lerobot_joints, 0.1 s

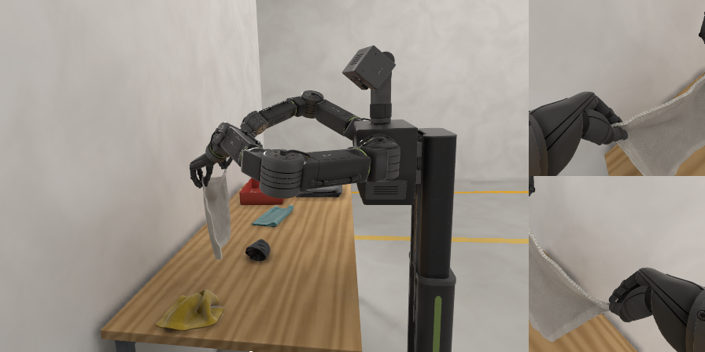R joints 123 38 -119 102 72 -48 65, 606 -121 397, 16 7 -98, 97 17 17, 0, tips 12 39 102, 17 48 106, 4 46 104, -11 42 103, -23 43 92. L joints 93 47 -80 103 64 -63 57, 603 127 397, 14 -23 -96, -98 12 -17, 0, tips 13 -32 106, 17 -44 106, 3 -43 107, -11 -39 102, -23 -40 92. Torso joints 814. Base. Camera 168 1248 676, 20 -95 -22, -98 -19 -6
{"right_j1.pos": 123.1, "right_j2.pos": 38.3, "right_j3.pos": -119.4, "right_j4.pos": 101.9, "right_j5.pos": 72.4, "right_j6.pos": -48.1, "right_j7.pos": 65.1, "right_grip.pos": 0, "right_thumb_x.pos": 12.5, "right_thumb_y.pos": 38.5, "right_thumb_z.pos": 102.4, "right_index_x.pos": 17.5, "right_index_y.pos": 48.5, "right_index_z.pos": 105.6, "right_middle_x.pos": 3.6, "right_middle_y.pos": 46.2, "right_middle_z.pos": 104.1, "right_ring_x.pos": -10.6, "right_ring_y.pos": 42.4, "right_ring_z.pos": 102.5, "right_little_x.pos": -23.3, "right_little_y.pos": 43.4, "right_little_z.pos": 91.9, "left_j1.pos": 92.6, "left_j2.pos": 46.5, "left_j3.pos": -79.8, "left_j4.pos": 102.7, "left_j5.pos": 64.4, "left_j6.pos": -62.9, "left_j7.pos": 57.0, "left_grip.pos": 0, "left_thumb_x.pos": 12.8, "left_thumb_y.pos": -31.8, "left_thumb_z.pos": 105.8, "left_index_x.pos": 16.8, "left_index_y.pos": -44.0, "left_index_z.pos": 106.0, "left_middle_x.pos": 3.0, "left_middle_y.pos": -42.9, "left_middle_z.pos": 106.6, "left_ring_x.pos": -10.9, "left_ring_y.pos": -38.6, "left_ring_z.pos": 102.4, "left_little_x.pos": -23.4, "left_little_y.pos": -40.1, "left_little_z.pos": 91.9, "t1.pos": 814.3, "forward.pos": 0.0, "left.pos": 0.0, "turn_left.pos": 0.0}

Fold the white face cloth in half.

{"right_j1.pos": 123.1, "right_j2.pos": 38.3, "right_j3.pos": -119.4, "right_j4.pos": 102.0, "right_j5.pos": 72.4, "right_j6.pos": -48.1, "right_j7.pos": 65.1, "right_grip.pos": 0, "right_thumb_x.pos": 14.4, "right_thumb_y.pos": 47.5, "right_thumb_z.pos": 98.5, "right_index_x.pos": 16.7, "right_index_y.pos": 38.6, "right_index_z.pos": 101.6, "right_middle_x.pos": 3.1, "right_middle_y.pos": 44.7, "right_middle_z.pos": 103.7, "right_ring_x.pos": -10.6, "right_ring_y.pos": 43.0, "right_ring_z.pos": 102.5, "right_little_x.pos": -23.2, "right_little_y.pos": 44.2, "right_little_z.pos": 91.9, "left_j1.pos": 92.6, "left_j2.pos": 46.6, "left_j3.pos": -79.8, "left_j4.pos": 102.7, "left_j5.pos": 64.4, "left_j6.pos": -62.9, "left_j7.pos": 57.0, "left_grip.pos": 1, "left_thumb_x.pos": 14.1, "left_thumb_y.pos": -52.5, "left_thumb_z.pos": 98.0, "left_index_x.pos": 16.4, "left_index_y.pos": -33.0, "left_index_z.pos": 102.1, "left_middle_x.pos": 4.1, "left_middle_y.pos": -36.0, "left_middle_z.pos": 103.1, "left_ring_x.pos": -10.9, "left_ring_y.pos": -39.3, "left_ring_z.pos": 102.4, "left_little_x.pos": -23.4, "left_little_y.pos": -40.2, "left_little_z.pos": 91.9, "t1.pos": 814.3, "forward.pos": 0.0, "left.pos": -0.2, "turn_left.pos": 0.0}
